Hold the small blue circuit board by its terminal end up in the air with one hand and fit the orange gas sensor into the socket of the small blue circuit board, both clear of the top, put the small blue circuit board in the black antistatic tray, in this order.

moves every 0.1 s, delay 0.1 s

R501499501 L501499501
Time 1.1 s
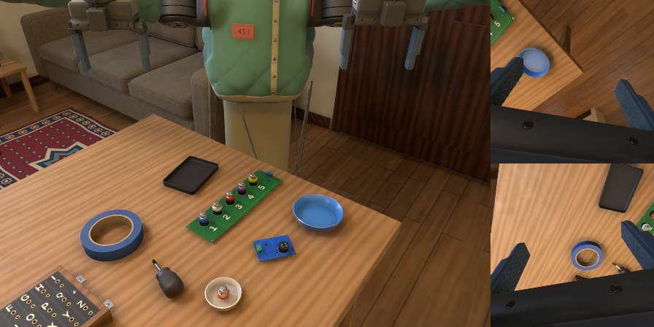C536 R438574433500600500600500497110e334538501 L563570423500600500600500497110e676535475

R504501498500502500500
R509504494500505500460
R515507488500508500460 L500499501
R521511483500510500477
R527514479500513500500
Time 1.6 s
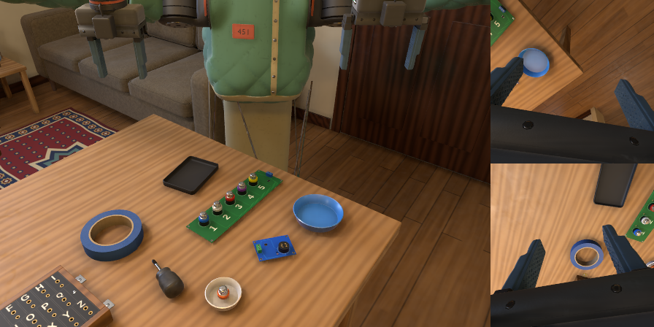C536 R443577429500600500599500488066e337537497 L563570423500600500600500497110e676535475

R532518475499516500500e526493463
R534519472499518500500e529492462
R536519471499519500500e532495460
R537520471499519500500e534499459
R537521470500519500500e535500460
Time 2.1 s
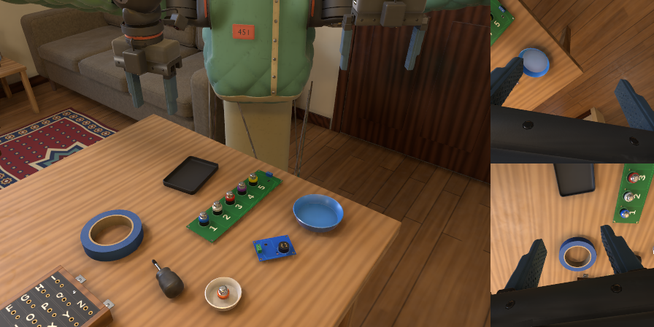C536 R461588413500600500590500456066e350534479 L563570423500600500600500497110e676535475

R535521470500519500500e536501462
R536521469499519500500e538503462
R536520470499519499500e538505465
R537521470499519499500e540505466
R535521470499519500500e540507468
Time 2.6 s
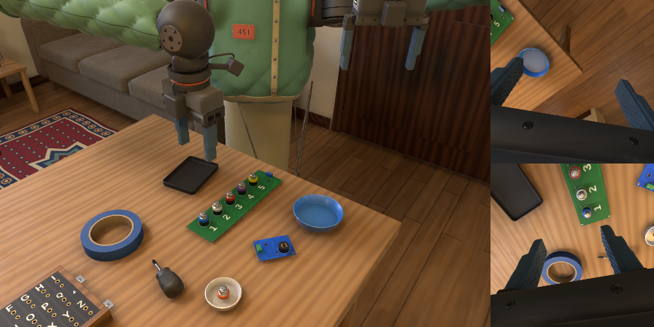C536 R481600396500600501568501427066e370533459 L563570423500600500600500497110e676535475

R535520470499519500500
R535525470499519500500
R533530471499518500500
R529532475499516499500
R523532480499513499500
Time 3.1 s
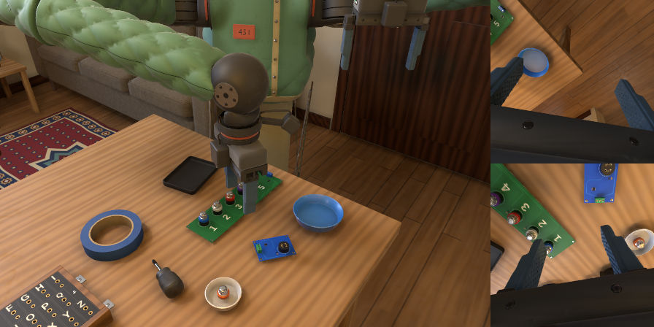C536 R501615379499600501539501408066e391537443 L563570422500600500600500497110e676535475

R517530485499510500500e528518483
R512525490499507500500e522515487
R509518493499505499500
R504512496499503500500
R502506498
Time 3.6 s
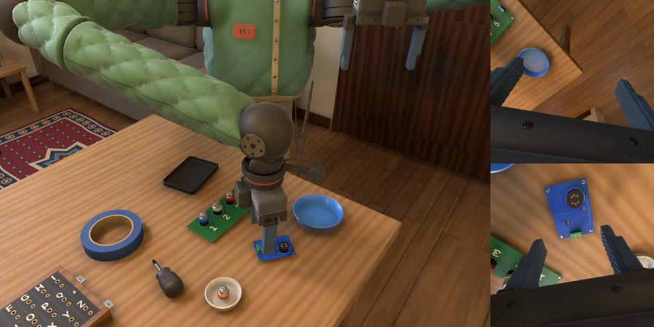C536 R509630372500600501524501403066e403545436 L563570423500600500600500497110e676535475

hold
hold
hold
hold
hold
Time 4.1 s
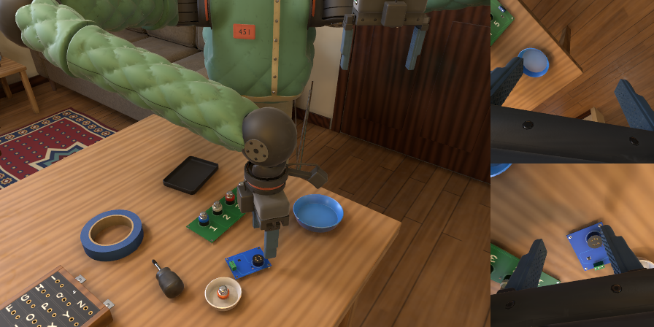C536 R509631372499600500524500403066e404546435 L563570423500600500600500497110e676535475

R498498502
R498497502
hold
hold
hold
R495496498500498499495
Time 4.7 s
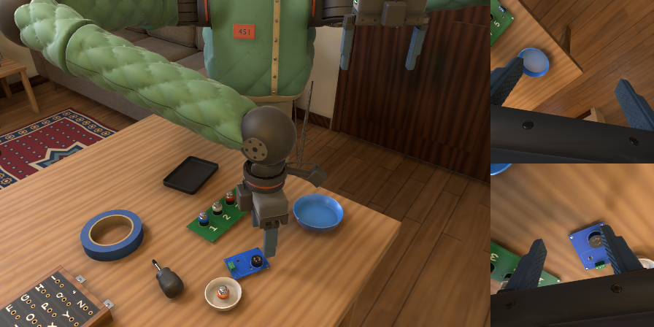C536 R509630372499600500524500403066e403545436 L563570423500600500600500497110e676535475

R491494494500496499500
R487493490500495500500
R484494488500493500500
R479498484500491500500
R477503483500490500500
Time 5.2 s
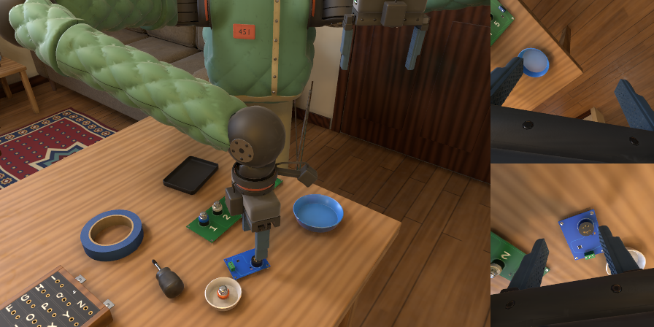C536 R504628368500600500531500405061e401546437 L563570423500600500600500497110e676535475

R485511489500493499500
R494517496
R499517500
R500513501
R499506501e506505497
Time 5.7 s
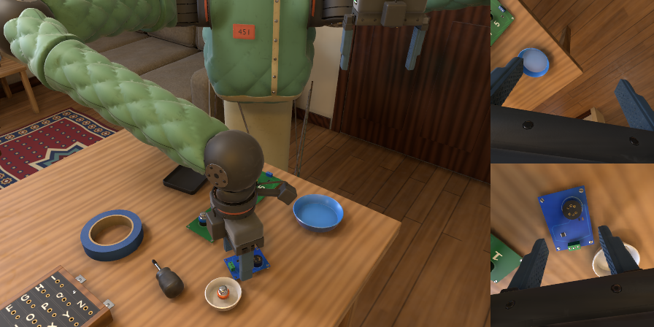C536 R498635362501600501541500409061e398552437 L563570423500600500600500497110e676535475

R499502501
hold
R499499501
R499499501500500500460
R499499501500500500460
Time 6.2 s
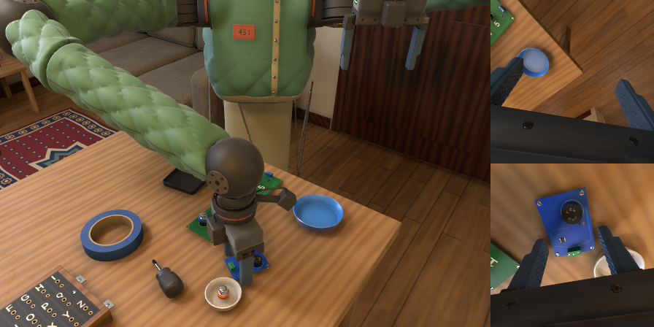C536 R498638362501600500541500409061e399552436 L563570423500600500600500497110e676535475

R499498501500500500460
R499498501499500500460
R500498501499500500490
R500498501500500500490
R499499501500500500490
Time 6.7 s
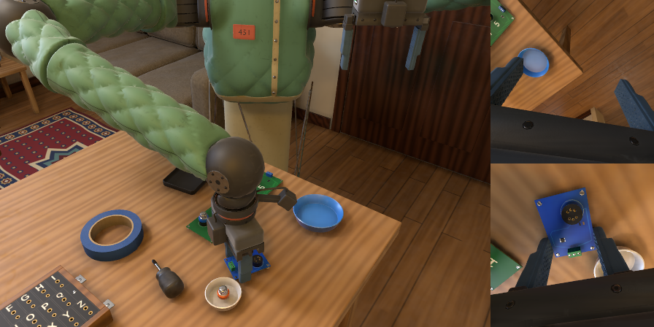C536 R498638362500600500541500409049e399551436 L563570423500600500600500497110e676535475

hold
hold
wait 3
R499490501500502500500 L494500500500498502500
R499481501500505500500 L489501498500495503460
R499474502500508500500 L484503497500493505460
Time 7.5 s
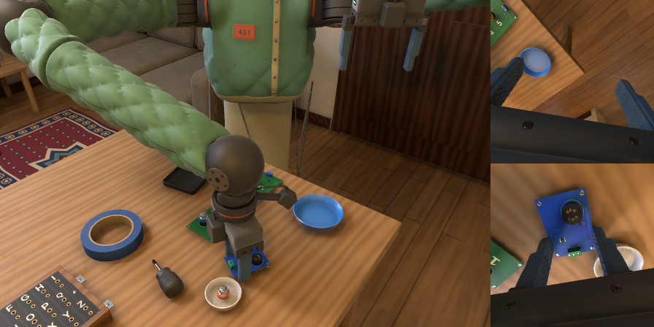C536 R498635362500600500539500408049e399551437 L562571422498600500600502499110e676535475

R499472504500510501500 L480504496499491507460
R498473505499513502500 L479504496499490507460
R497476506499516503500 L479504496499490507460e494504491
R496480507500518504500 L478505495498490508460e493504491
R495484509500518505500 L477505495498490508500e494505491
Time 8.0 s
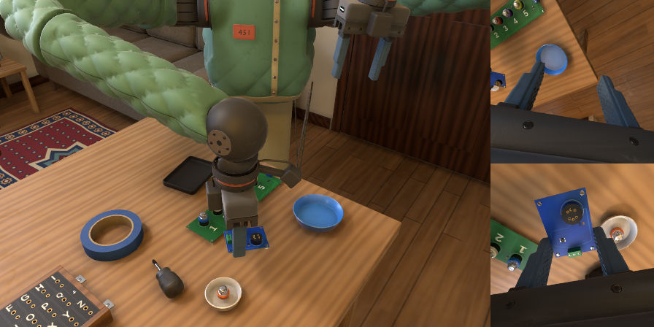C536 R497622364497600499515500401049e398543438 L551574419486599498598514517053e673537471

R495486509500519505500 L477505495498489508500
R495488509500518505500 L478505495498489507500
R496490510500518505500e510491498 L478505496497490507500
R495490510501518505500e510492498 L478505496497490508500
R495491510501518505500e510494498 L478505496497490508500
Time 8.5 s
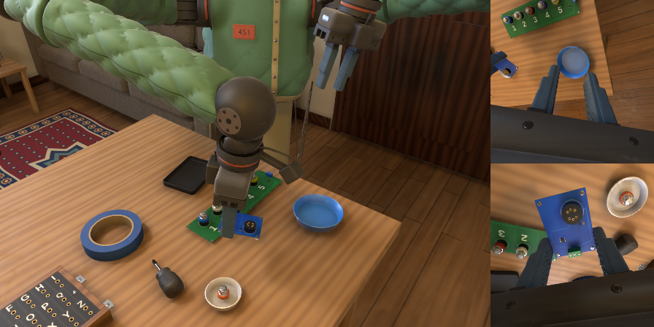C536 R495616369487599502480500402049e400535440 L539577416473596490589528535030e671538467

R495492510502518505500e511496497 L478505495496490507500
R494493509502518505500 L478504495496490507500
R494494510502518504500 L478505495496490507500
R495493510503518504500 L477506495496490506500
R495493510503518505500 L478505495496490506500e490501489
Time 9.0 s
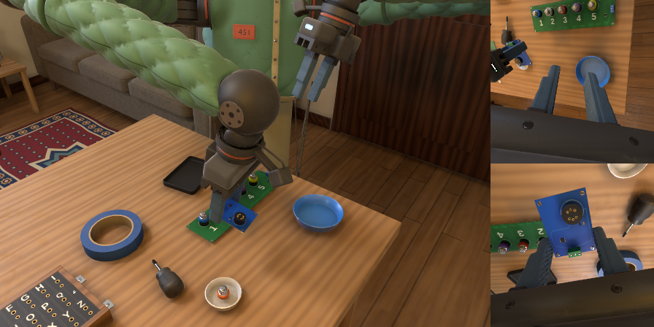C536 R492613374481598512447500415049e402530440 L528581413464591477576542549030e667539463

R496494510503518505500 L478505495495489506500
R495494511504518504500 L478504496494489506500
R494494510504518503500 L478505496494490506500
R494493510504518503500e504501498 L477505495495490506500
R495493510504518503500e504501498 L477505495495490506500
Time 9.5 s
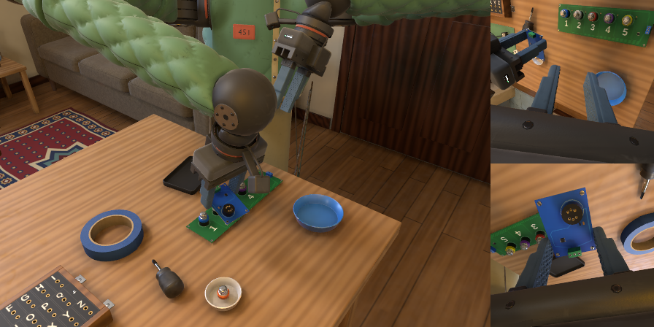C536 R490610379480595525421500438049e403528441 L516585409460584462560555558030e661539458

R495494510504518503500e503503498 L478504496494490505500
R495494510505518503500e501505498 L478505495493489505500
R495493510505518502500e499505498 L478505495493490504500
R495493510505518501500e497505499 L478505496494490504500
R495493510505518501500e496505500 L478505496494490504500
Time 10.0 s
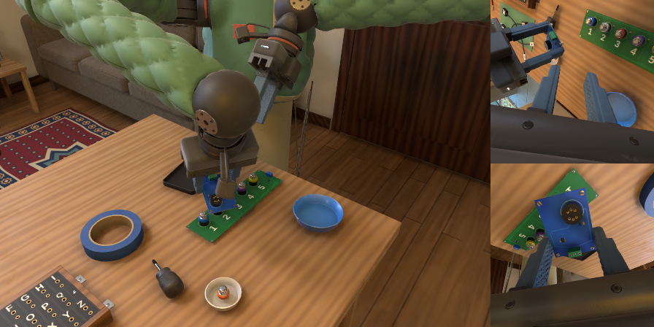C536 R488607384487591539405499469049e401526442 L504588406462575445543567561030e651539449

R495494510505518501500 L478505495493490504500
R495494510505518501500 L479505495493490504500
R495494510505518500500 L478505495493489503500
R495494510505517500500 L479505495493489503500e466507480
R495494510505516499500 L481505496493491502500e469507483
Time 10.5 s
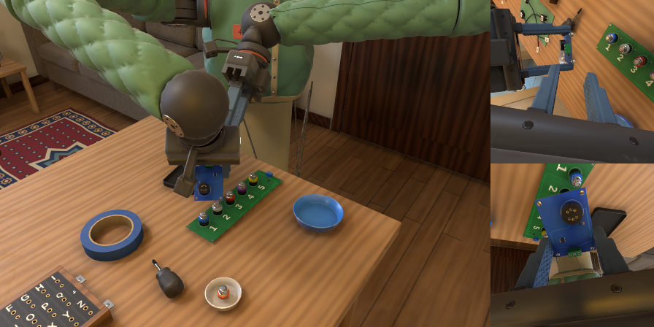C536 R485605388501587550400500503049e395526445 L492592403470565430526576559030e635542439

R497494509505515499500 L484503497494492502500e472507486
R497495507504512499500 L489502499496494502500e480506490
R499496506503510500500 L493501500497496501500
R500497504502507500500 L498499500
R500498503501504500500
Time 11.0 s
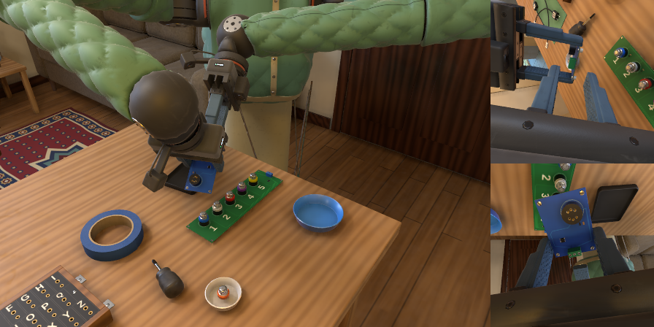C536 R483603392514583555404499526049e388526449 L485594401477558422517582555030e622543432

hold
R501498502500501500500
R501498501
L500499501
hold
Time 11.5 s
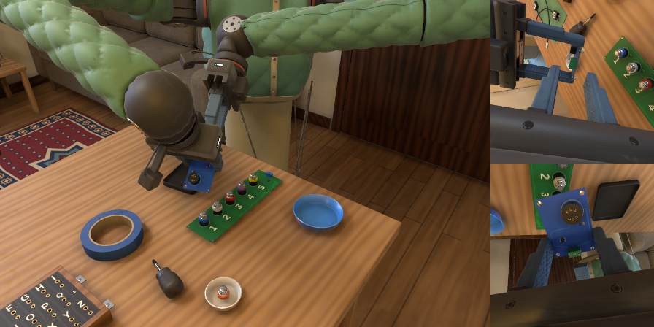C536 R483603392516582555404499529049e386526450 L485594401477558422517582555030e622543432

hold
R502498501 L501498501
R503498501 L502497502
hold
R502499502
hold
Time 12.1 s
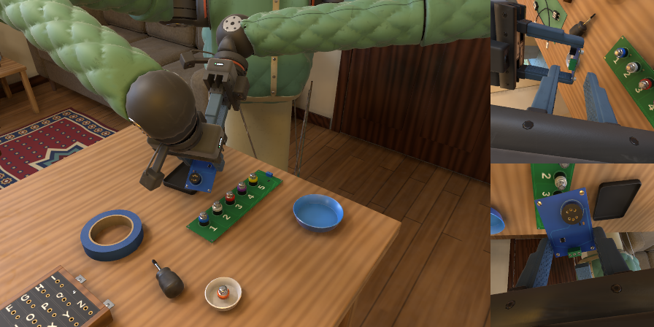C536 R484602392516582555404499529049e387526449 L485594401477558422517582555030e622543432

hold
L499503496
L498508489
L497512483
L496515480
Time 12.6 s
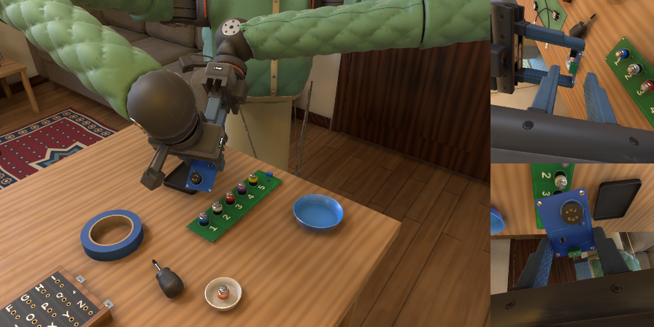C536 R484603393516582555404499529049e387526449 L485595399477558422517582555030e621544432

L496514482
L496510486
L498506491
L499502496
L500499499
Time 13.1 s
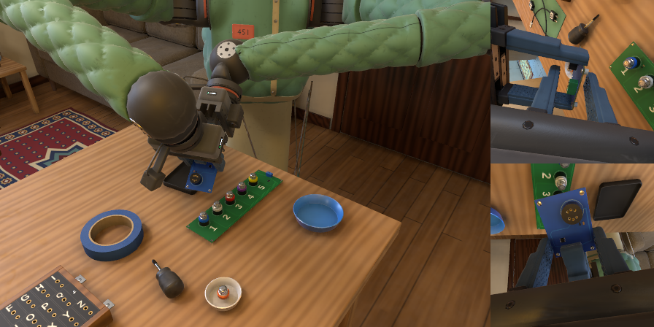C536 R484603393516582555404499529049e387526449 L482603389477558422517582555030e619550430

hold
hold
L501499502500500500470
hold
hold
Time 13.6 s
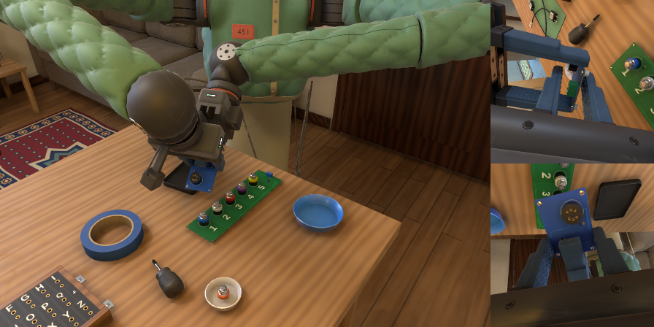C536 R484603393516582555404499529049e387526449 L482603389477558422517582555013e619550430

hold
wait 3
R501499501500500500513
hold
hold
L500498501
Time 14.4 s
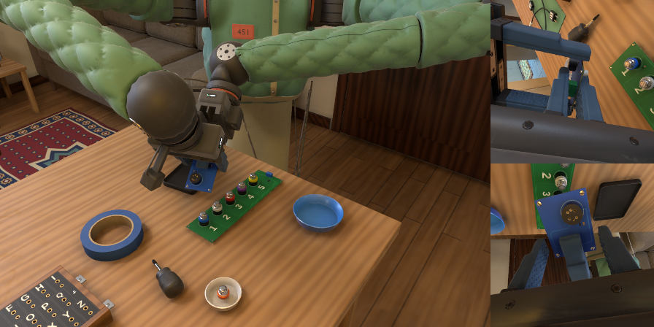C536 R484603392516582555404500529062e387526449 L482603389477558422517582555010e619550430

R500497500
R499494495
R497490490
R496485483
R495484476499501500500e516503490
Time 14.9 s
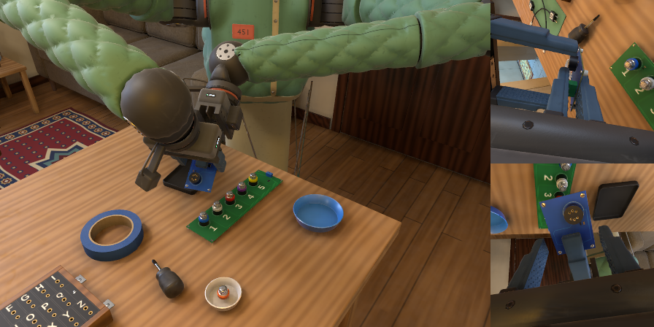C536 R482600389516582555404500529062e387526449 L482603389477558422517582555010e619550430

R496491467498504501500e521505487
R497500459497507501500e525510483
R500509456495509501500
R501515454494510502468
R502518454494511503500
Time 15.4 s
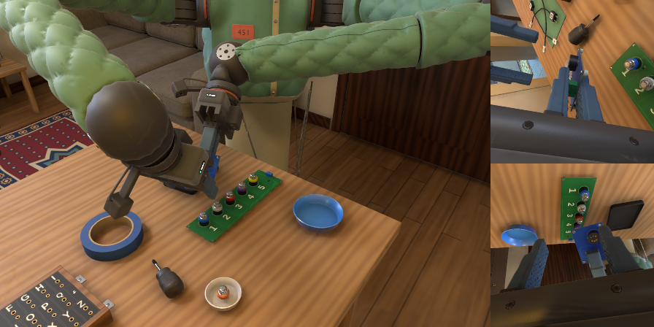C536 R481600367521585548408500540062e395527444 L482603389477558422517582555010e619550430

R502520455495511503500
R501523458495510503500 L501498501
R502527462495509503500
R502530467495508502500
R501531474496507502500e528528484
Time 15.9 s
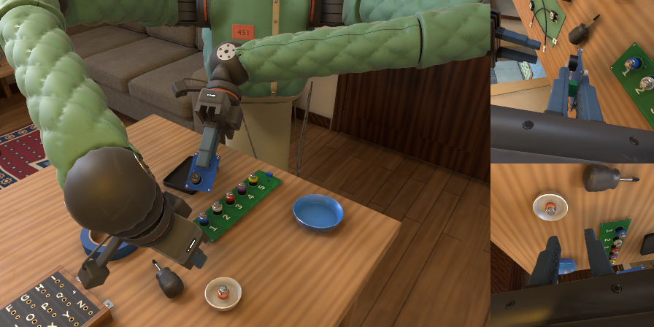C536 R481613344525590537417500556030e408537436 L482603389477558422517582555010e619550430

R500526483497505502500
R501521488498503501500
R501516492499502501500
R500510496499502501500
R500503499
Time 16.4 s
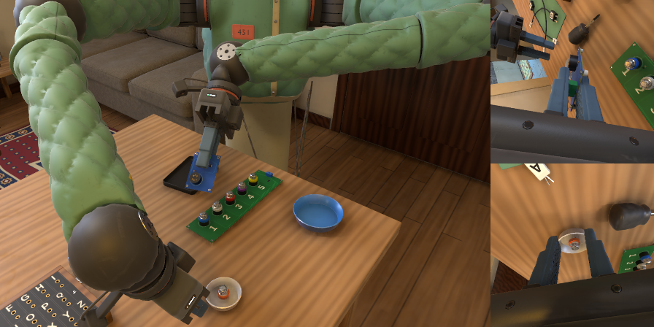C536 R482626335525591532421500562030e416546431 L482603389477558422517582555010e619550430

R500500501
hold
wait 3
R499498501
hold
hold
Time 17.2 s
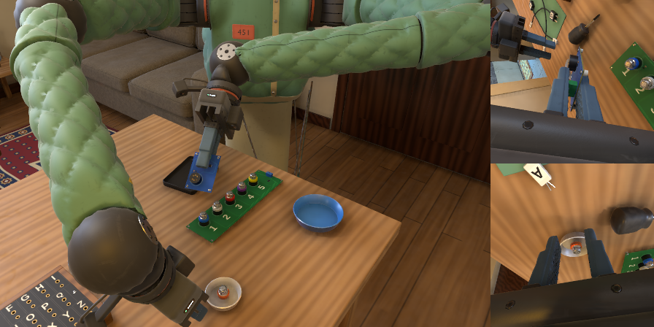C536 R481626335525591532422500563030e416546431 L482603389477558422517582555010e619550430

hold
R502499504498500501496
R505500507496500503500
R507500509494500505500
R509500510492499506500
R510501513491499507500
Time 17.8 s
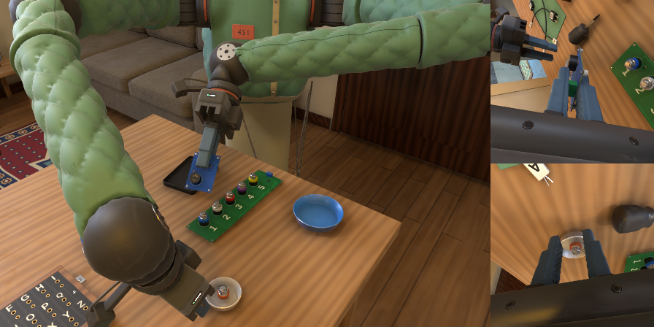C536 R483627337521594527422500563026e414542433 L482603389477558422517582555010e619550430

R512501514490500508500
R512502515489500508500e505490501
R512502514490500508500e503497500 Le500502500
R510505512491500507500e507499498
R509508510493500506500e510501497
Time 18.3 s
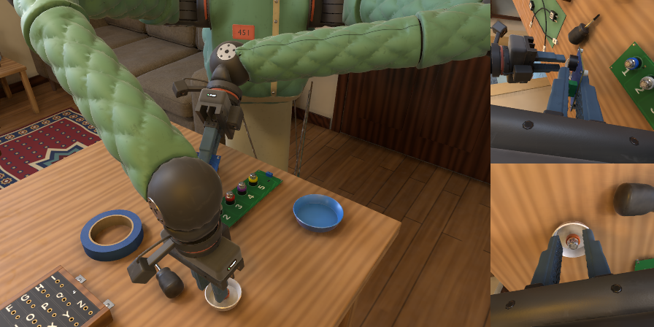C536 R489629344507599508422500562026e412532436 L482603389477558422517582555010e619550430

R506510507495500504500
R504510504497500502500e505515494
R502507503e501520493
R500504502e500520494
Re502515495
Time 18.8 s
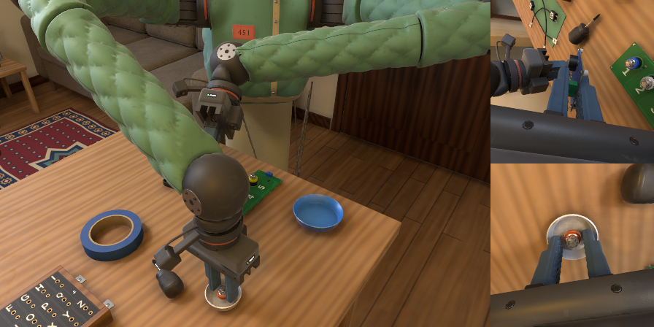C536 R492634347500600500422500562026e413532436 L482603389477558422517582555010e619549430

hold
hold
R500498501500500500474
hold
hold
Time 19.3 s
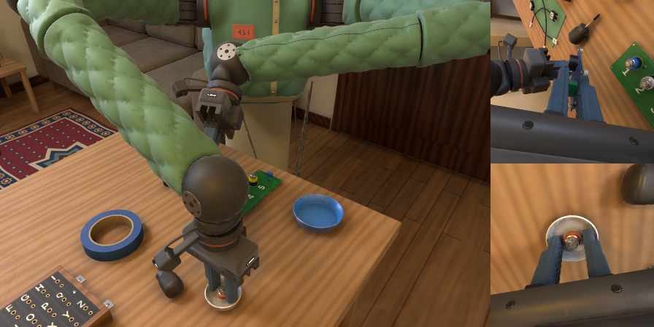C536 R492635347501600500421500562021e412534436 L482603389477558422517582555010e619549430

hold
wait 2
R500492501
R500483501500499500500
R500475502
R499471504502499499500
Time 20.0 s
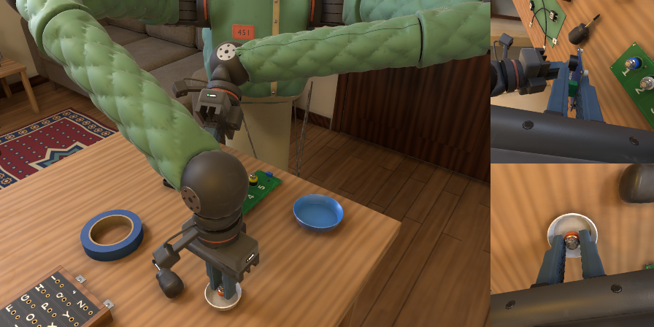C536 R492632347501600500421500561018e412532436 L482603389477558422517582555010e619549430

R497465507504497497500
R495460511506496496500
R492459518509494494500
R489461523511492493500
R488465525512492493500
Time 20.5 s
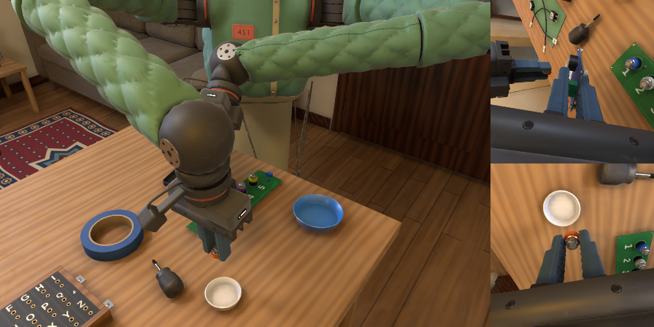C536 R490613352507599510417500556018e405527440 L482603389477558422517582555010e619549430

R488469526513491493500
R488476527513491493500
R489483526513492494500
R489489527513492495500e495512498
R490494528513492495500e495513498
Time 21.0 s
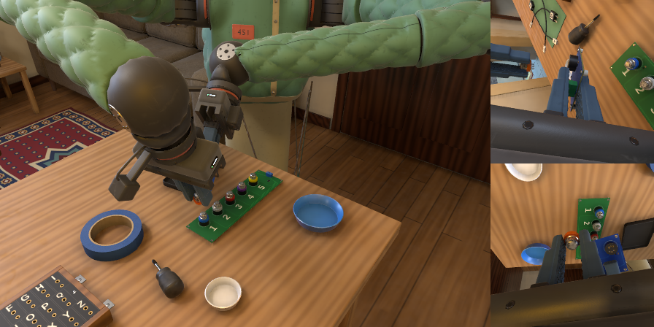C536 R483598365516593533409500542018e394528445 L482603389477558422517582555010e619549430

R492500528512493496500e495516497
R494505525509494497500e497516496
R497507521507495498500
R499507517505497499500
R500504512503498499500
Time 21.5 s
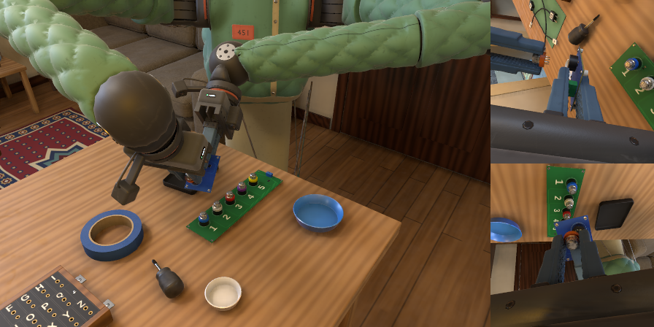C536 R479599379517584552405500530018e388532446 L482603389477558422517582555010e619550430

R500502508
R501501504501500500500
R501500502
hold
R501499501
